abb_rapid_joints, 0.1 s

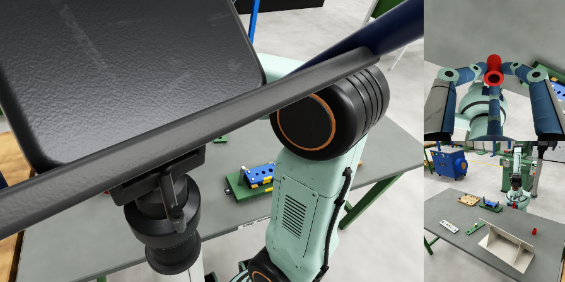R joints -21 -4 115 -4 57 118, 337 131 188, 2 2 -100, -9 -100 -2, 25, tips 0 -20 146, 17 10 146, -18 11 146. Torso joints 175. Base. Camera -119 211 759, 64 -25 -73, -33 -94 3
MoveAbsJ [-21.2,-4.0,115.5,-3.7,57.2,117.8], vmax, fine, tool0;
g_MoveTo 24.5;
Set_thumb [0.0,-20.4,146.4];
Set_index [16.5,9.8,146.5];
Set_middle [-18.4,10.6,146.0];
Set_torso [174.6];
Set_base [0.0,0.0,0.0];

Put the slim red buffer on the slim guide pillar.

MoveAbsJ [-13.0,-8.7,118.4,-2.5,59.3,106.5], vmax, fine, tool0;
g_MoveTo 9.7;
Set_thumb [0.0,-13.2,143.5];
Set_index [8.2,4.5,142.1];
Set_middle [-10.1,6.6,142.2];
Set_base [0.0,0.1,0.0];
